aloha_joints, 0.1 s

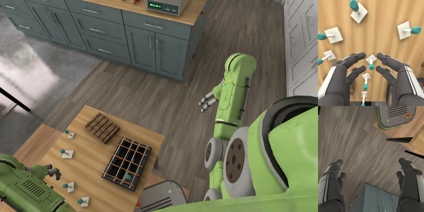R joints 36 -27 80 62 115 155 0, 384 -414 973, 0 0 -100, 19 98 0, 126, tips 18 -74 147, 18 74 147, -18 74 147, -18 -74 147. L joints 39 -27 48 87 128 138 -134, 327 395 859, 0 -1 -100, 74 -67 1, 25, tips 19 20 147, 18 -20 147, -18 -20 147, -18 20 147. Torso joints 763. Base. Camera 98 -23 1596, 51 -17 -84, -32 -95 0
[0.687, -0.478, 0.832, 1.519, 2.242, 2.404, -2.331, 0.20, 0.019, 0.020, 0.147, 0.018, -0.020, 0.147, -0.018, -0.020, 0.147, -0.018, 0.020, 0.147, 0.623, -0.466, 1.397, 1.080, 1.999, 2.698, -0.005, 1.00, 0.018, -0.074, 0.147, 0.018, 0.074, 0.147, -0.018, 0.074, 0.147, -0.018, -0.074, 0.147, 0.763, 0.000, 0.000, 0.000]

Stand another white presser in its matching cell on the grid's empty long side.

[0.873, -0.441, 0.848, 1.451, 2.251, 2.371, -2.489, 0.20, 0.019, 0.021, 0.147, 0.018, -0.020, 0.146, -0.018, -0.020, 0.147, -0.018, 0.021, 0.147, 0.621, -0.466, 1.397, 1.079, 1.998, 2.698, -0.004, 1.00, 0.018, -0.074, 0.147, 0.018, 0.074, 0.147, -0.018, 0.074, 0.147, -0.018, -0.074, 0.147, 0.763, 0.000, 0.000, -0.001]
